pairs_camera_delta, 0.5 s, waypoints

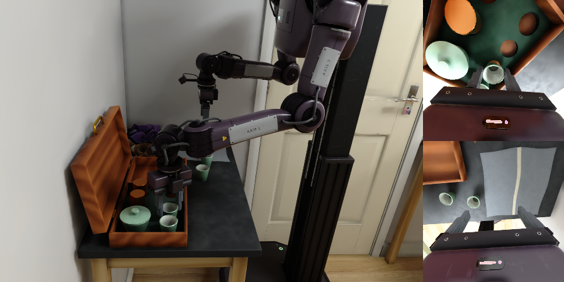R -27 -88 1234, -6 91 41, -8 -42 90, 110. L -117 187 896, -6 91 41, 82 -19 54, 46. Base. Camera 600, 6 -91 -41

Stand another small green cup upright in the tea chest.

R: position x=+0 y=+0 z=+0 rotation rx=+0.0 ry=+0.0 rz=+0.0 | L: position x=+0 y=+1 z=+1 rotation rx=+0.1 ry=+0.0 rz=+0.0 grip=+15
